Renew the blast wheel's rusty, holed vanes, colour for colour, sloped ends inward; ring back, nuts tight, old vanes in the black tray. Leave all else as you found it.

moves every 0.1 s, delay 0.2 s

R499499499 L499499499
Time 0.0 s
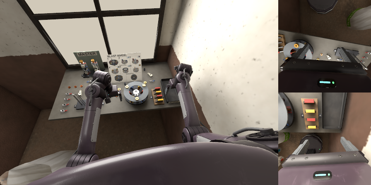C556 R563667365500600500598500520110e557620275 L457655339500600500402500479110e450620251

hold
L498499501502501501500
L496497506504502502500
L493495511507503502500
L491493516510504503500
L490491520512506505500
L489489524514507506500
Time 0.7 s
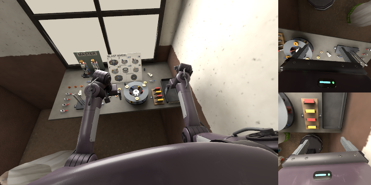C556 R563667365500600500598500520110e557620275 L455654342498600506402499482110e448620251

L489486526516509507500
L490483528517511508500
L492481529519514508500
R500499498 L494479529520516508500
L497477527520518509500
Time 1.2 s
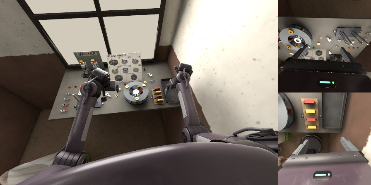C556 R563667365500600500598500520110e557620275 L450647356489594533401489496110e436619253

L502477524519520510500
L507478519519523510500
L514478515518526509500
L526477511517530509500e466479506
L542474507515533510500e467471517
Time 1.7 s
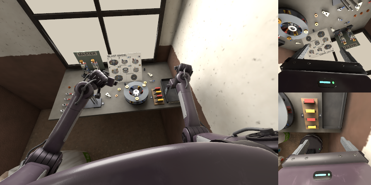C556 R563667365500600500598500520110e557620275 L451635372495570571410466528110e412612253

L549474502511532510500e476469525
L549477498507530510500e485469529
L544483493504528510500e488467529
L535489488502526511500e489464527
L525495484500525512500e490463524
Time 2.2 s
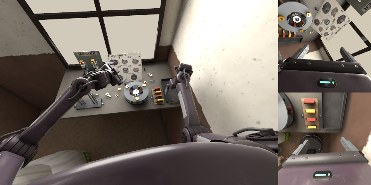C556 R563667365500600500598500520110e558620275 L474622374529556578447442562110e399595265

L514500482498523513500e491462521
L503504480496521514500e492460519
L492507480494519515500e492459515
L481509480492516515500e493458512
L472508480491513515500e494459509
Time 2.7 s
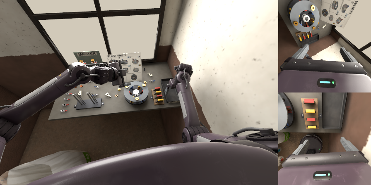C556 R563667365500600500598500520110e558620275 L483622365545568559494437577110e394574276

L464506480490510515500e494461505
L458503480489507514500e495461502
L453501480489504514500e495462499
L451498480489502513500e497464498
L451494480489500512500e499466497
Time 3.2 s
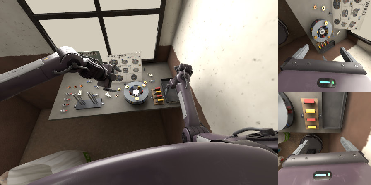C556 R563667365500600500598500520110e557620275 L464626355533587536525455586110e389552277

L451490481489497510500e499468495
R500499499 L454488480489496509500e499473494
L457486480490496508500e500476494
L460486481491495507500e500477493
L464486482492494506500e501481494
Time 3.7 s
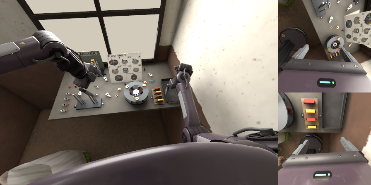C556 R563667365500600500598500520110e558620275 L438622344513598518529479593110e387535272

L469485482493494505500e501483494
L473486483494494504500e502483494
L477488485495495503500e502488496
L482490487495495503500e502491497
L486491490496496502500e503492499
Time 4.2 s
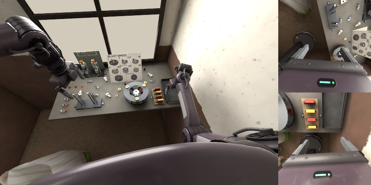C556 R563667365500600500598500520110e558620275 L419614335503600505520494598110e386526266

L491493493498498501500e502495500
L495496494499498501500e502497501
hold
L500499498
hold
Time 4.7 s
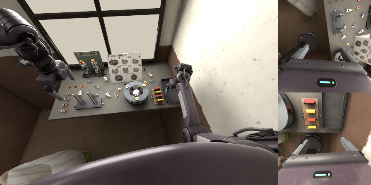C556 R563667365500600500598500520110e558620275 L413611332500600500514500599110e386523264

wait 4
L501499498
hold
L501498498
hold
hold
hold
B504503498
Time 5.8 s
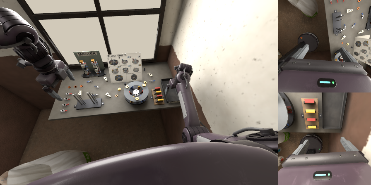C556 R563667365500600500598500520110e558620275 L413610331500600500514500599110e386523264

B511509494
B519515490
B525520486
B531524483
B537528480
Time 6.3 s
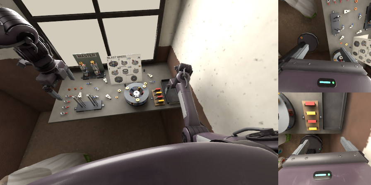C556 R562667366499600500598501520110e557620276 L413610332500600501514499599110e386523264

B541531478
B544534476
B545535475
B546535475
B546535475
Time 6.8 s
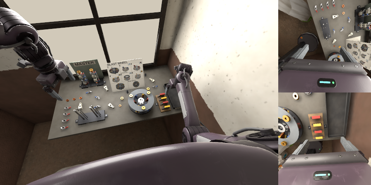C556 R563667365500600500598500520110e559620274 L413610332500600500514500599110e388523261

B545534476
B542532477
L502499498 B538529479
B533526482
B527521485
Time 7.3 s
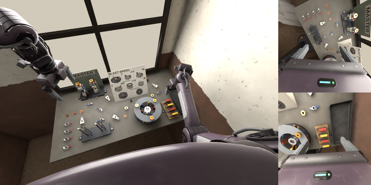C556 R563667364500600500598500520110e559620274 L414611331500600500514500599110e387523263

B521516488
B514511492
B507506496
hold
hold
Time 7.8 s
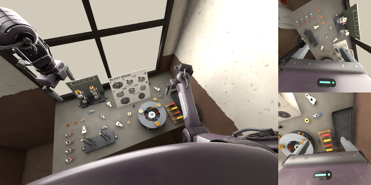C556 R564667364500600500598500520110e559620273 L414610331500600500514500599110e387523262

hold
hold
hold
hold
hold
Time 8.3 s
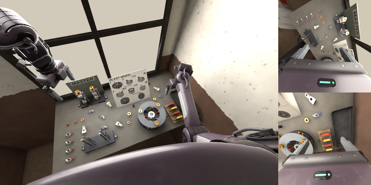C556 R563667365500600500598500520110e558620275 L413610332500600500514500599110e386523265

hold
hold
hold
R500499500
R498499502501500499500
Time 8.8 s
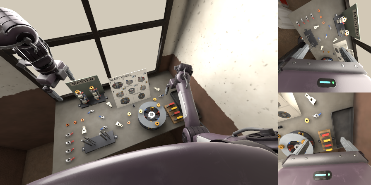C556 R563667365500600500598500520110e558620275 L414610331500600500514500599110e386523264

R495498506503499498500
R492496509504498498500
R488494513506497497500
R483492518508497496500
R477490521510496496500
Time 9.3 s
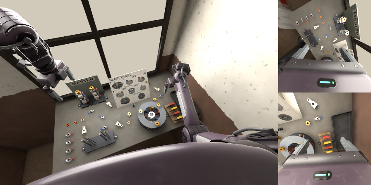C556 R559665369504600506597495523110e558620276 L414610331500600500514500599110e386523264

R472489524512496496500
R465487526513495497500e497497507
R457484527515493498500e498497507
R449482526517492500500e496496508
R440481523518490502500e495496509
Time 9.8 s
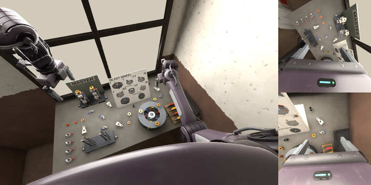C556 R542659383509595529594482529110e557618279 L414610331500600500514500599110e386523264

R430479519518488504500e495495510
R420477513518486507500e495494511
R410474506518480508500e495493514
R407468499517470504500e496490519
R418463495516462497500e497485525
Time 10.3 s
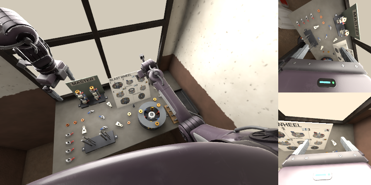C556 R506649393494582557588477542110e556616283 L414610331500600500514500599110e386523264

R436461493516459489500e499480529
R452461491517457483500e500476531
R463462489517457479500e502470534
R470462487516462479500e502464536
R478464488514472482500e503461534
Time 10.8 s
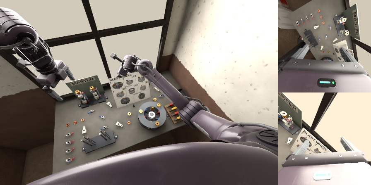C556 R466627389459568561525444579110e557604300 L414610331500600500514500599110e386523264

R486468490512481485500e505459531
R494473492510489488500e506456528
R501479494508494490500e507454525
R504485493503497493500e506454521
R504492488496500499500e504456516
